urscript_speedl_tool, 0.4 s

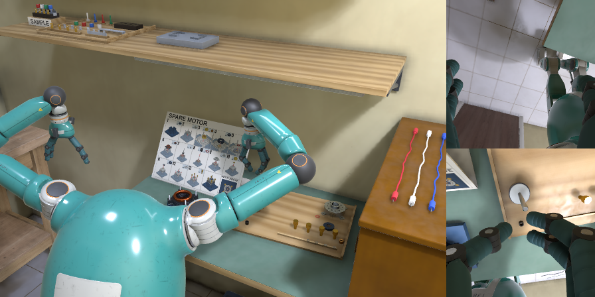R 115 768 1310, 8 100 -5, 87 -10 -49, 15, tips 0 -18 143, 12 14 145, -12 14 145. L -565 720 1312, 0 100 0, 98 0 -22, 126, tips 0 75 145, 12 -74 147, -12 -74 147. Camera 1815, 0 46 89, 100 0 0

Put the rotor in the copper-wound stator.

speedl(in_tool([0.015, 0.018, 0.027, -0.02, 0.01, -0.02]), a=5) # right
rq_move(206) # right
set_thumb([0.000, -0.026, 0.010]) # right
set_index([0.000, 0.024, 0.008]) # right
set_middle([0.000, 0.024, 0.008]) # right
speedl(in_tool([0.000, 0.000, 0.000, 0.00, 0.00, 0.00]), a=5) # left
rq_move(0) # left
set_thumb([0.000, 0.000, 0.000]) # left
set_index([0.000, 0.000, 0.000]) # left
set_middle([0.000, 0.000, 0.000]) # left
